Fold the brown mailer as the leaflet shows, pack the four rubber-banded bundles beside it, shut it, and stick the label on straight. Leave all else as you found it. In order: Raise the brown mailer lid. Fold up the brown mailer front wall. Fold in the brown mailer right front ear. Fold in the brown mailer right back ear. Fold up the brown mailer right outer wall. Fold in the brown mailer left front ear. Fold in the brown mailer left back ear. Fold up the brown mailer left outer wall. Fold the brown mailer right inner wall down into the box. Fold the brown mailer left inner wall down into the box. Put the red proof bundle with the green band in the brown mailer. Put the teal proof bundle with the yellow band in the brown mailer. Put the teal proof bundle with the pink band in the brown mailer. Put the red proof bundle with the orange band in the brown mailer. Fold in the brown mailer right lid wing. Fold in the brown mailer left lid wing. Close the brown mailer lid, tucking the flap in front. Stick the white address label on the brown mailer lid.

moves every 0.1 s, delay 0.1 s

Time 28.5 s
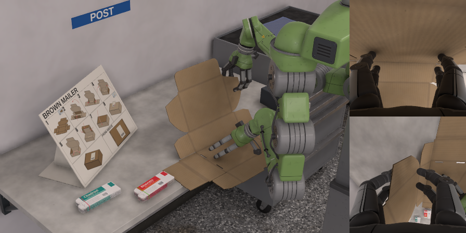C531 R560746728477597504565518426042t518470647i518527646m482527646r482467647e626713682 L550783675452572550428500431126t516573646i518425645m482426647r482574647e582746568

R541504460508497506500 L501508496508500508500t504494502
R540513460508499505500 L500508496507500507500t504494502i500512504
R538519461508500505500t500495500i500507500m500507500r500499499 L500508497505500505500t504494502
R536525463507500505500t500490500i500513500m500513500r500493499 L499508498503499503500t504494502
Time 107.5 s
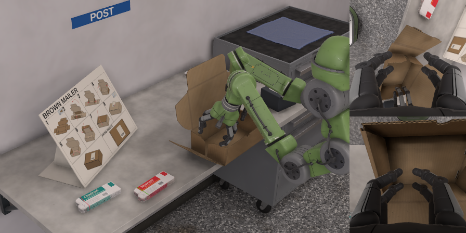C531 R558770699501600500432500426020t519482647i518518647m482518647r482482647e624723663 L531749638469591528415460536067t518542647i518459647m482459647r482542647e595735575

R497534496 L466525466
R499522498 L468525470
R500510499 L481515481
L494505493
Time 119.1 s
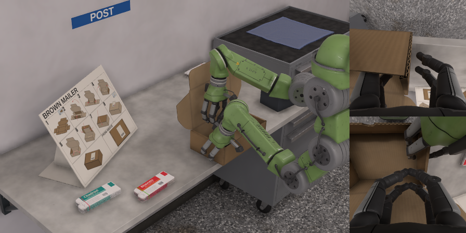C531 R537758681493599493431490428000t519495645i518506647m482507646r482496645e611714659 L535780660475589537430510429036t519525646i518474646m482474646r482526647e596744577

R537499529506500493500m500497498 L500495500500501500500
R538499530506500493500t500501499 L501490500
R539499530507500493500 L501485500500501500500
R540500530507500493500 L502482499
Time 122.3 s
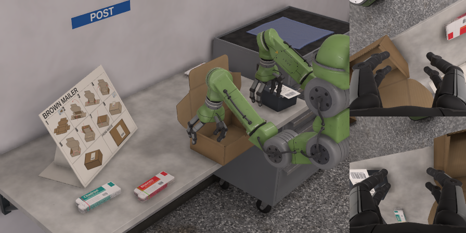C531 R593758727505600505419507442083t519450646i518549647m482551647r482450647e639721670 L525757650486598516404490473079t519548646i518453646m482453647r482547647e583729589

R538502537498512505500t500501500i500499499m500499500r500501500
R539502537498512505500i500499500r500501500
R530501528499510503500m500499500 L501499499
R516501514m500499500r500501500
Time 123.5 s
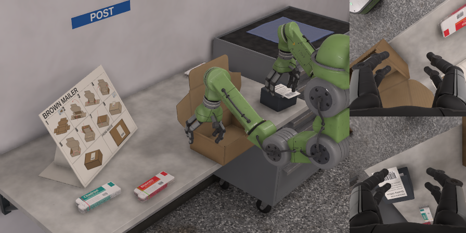C531 R610759745499600502409499459080t519451647i518548647m482548647r482451646e648722681 L524757650486598514403489479079t519548646i518452646m482453647r482548647e582727590

hold
hold
L501499498
R501494499e500495501 L501494498e499495500
R501486499e500487501 L500487499e499487501
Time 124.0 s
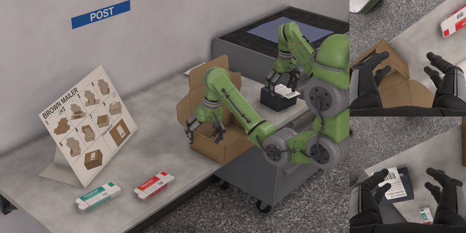C531 R610759745499600502409500459080t519451647i518548647m482548647r482451646e648722681 L524757650486598514403489479079t519548646i518452646m482453647r482548647e582727589

R501478499e500479501 L500478499e499480501
R501473498e499475501 L501473499e499476501
R501470498e499473502 L501471499e498474502
R500472498e499474502 L501473499e499475501
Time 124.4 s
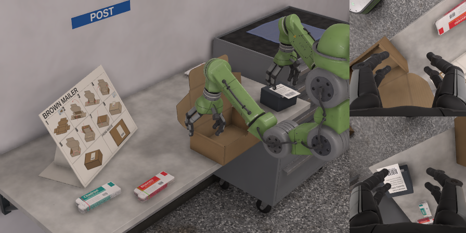C531 R610750745499600502409499459080t519451647i518548647m482548647r482451646e648715681 L524748650485598514403489479079t519548646i518452646m482453647r482548647e582720590

R500477499e499477501 L500477499e499477501
R500483499e500481501 L500483499e500480500
R501491499e500488500 Le500488500
Re500496500
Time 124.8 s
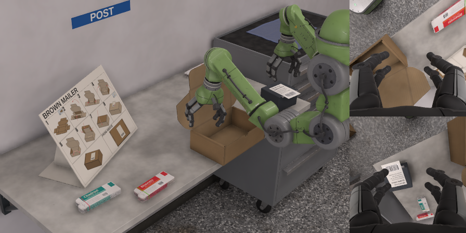C531 R610741745499600502409500459080t519451647i518548647m482548647r482451646e648705681 L524739650486598514403489479080t519548646i518452646m482453647r482548647e582710590

hold
hold
hold
hold
B503495506
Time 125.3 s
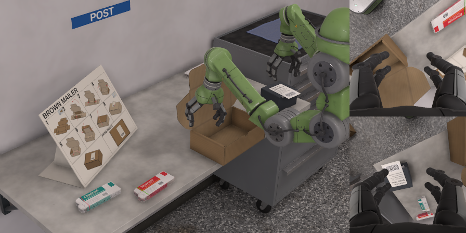C531 R610741745499600502409500459080t519451647i518548647m482548647r482451646e648704680 L524740650486598514403489479080t519548646i518452646m482453647r482548647e582709589

B509486517
B517475532
R501502504 B523466544
B529457555
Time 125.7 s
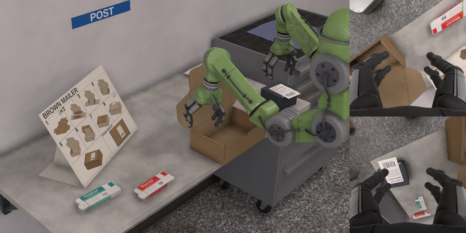C531 R604740747499600503411500455080t519451647i518548647m482548647r482451646e644704686 L522739648485598514404489474080t519548646i518452646m482453647r482548647e583709592

B534451563
L501499501 B538447569
B540445572
B539446572
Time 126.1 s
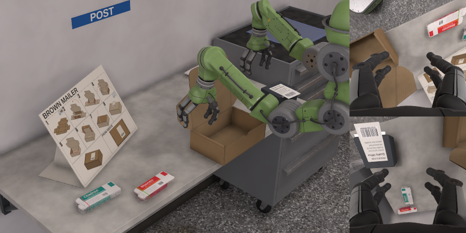C531 R580741761498600501420499440080t519451647i518548647m482548647r482451646e630704707 L517739650483598511410489458080t519548646i518452646m482453647r482548647e586709603

B537448569
B534452563
B530458555
B524467544
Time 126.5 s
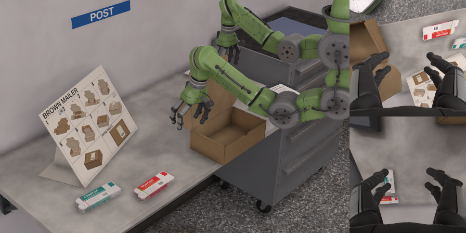C531 R549742770498600501433499426080t519451647i518548647m482548647r482451646e610704726 L510739648481598507420489441080t519548646i518452646m482453647r482548647e587709616

B516476532
B509486518
hold
hold
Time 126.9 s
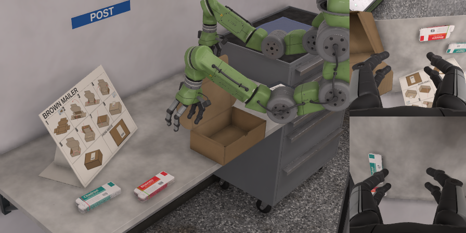C531 R533742772498600501441499419080t519451647i518548647m482548647r482451646e599704734 L506740647481598505426489433080t519548646i518452646m482453647r482548647e587709622

hold
hold
hold
hold
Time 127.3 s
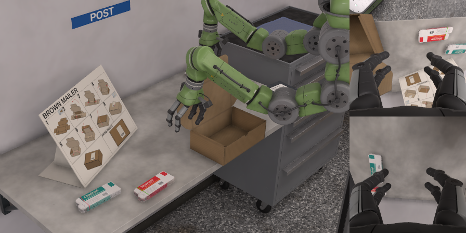C531 R534741770498600501441500419080t519451647i518548647m482548647r482451646e599704734 L507739645480598505427489433080t519548646i518452646m482453647r482548647e587709622

hold
hold
hold
hold
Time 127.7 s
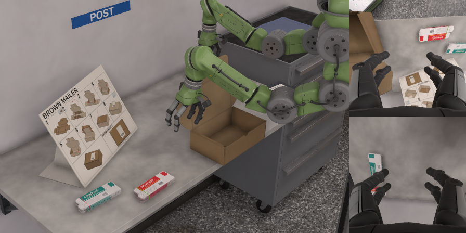C531 R533742772498600501441499419080t519451647i518548647m482548647r482451646e598704734 L506739646481598505426489433080t519548646i518452646m482453647r482548647e587709623

R507512513500502500500 L492511489498513499500
R512526529500504500500 L483523480497527498500
R514533536500505499500 L478530475496534497500
R514532536500505499500 L478529475496534497500
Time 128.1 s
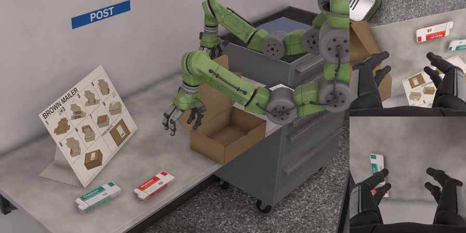C531 R536747777498600501439500421080t519452647i518548647m482548647r482451646e599707737 L504744642483598506415489448080t519548646i518452646m482452647r482548647e584709621

R515532535500505500500 L479528475496534498500
R516531535500504500500 L479527474496534498500
R516530535500504500500 L479528473496534498500
R516531535501505500500 L479528474496534498500
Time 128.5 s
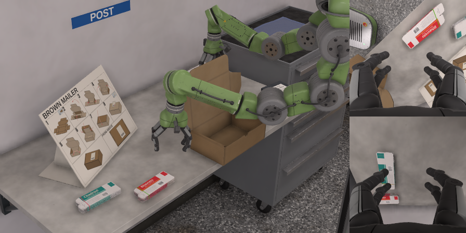C531 R542760792500600500434500425080t519452647i518548647m482548647r482451646e601709743 L494756632491599507401492494080t519548646i518452646m482452647r482548647e576707618

R515532536501505500500 L479529474495534499500
R514530533501505500500 L479528475495534499500
R509518521 L479528475496533498500
R504506507 L481526477496531498500
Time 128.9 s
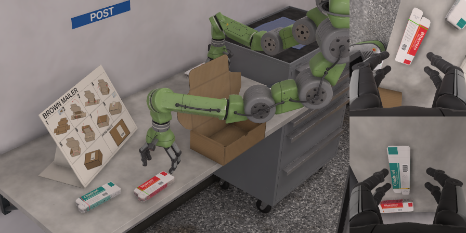C531 R547774807500600500429500430080t519452647i518548647m482548647r482451646e601707751 L485768622498600504409496542080t519548646i518452646m482452647r482548647e564703616

L488516484497520499500
R501498498500500500500 L496506493499509501500
hold
L503498499500500501500
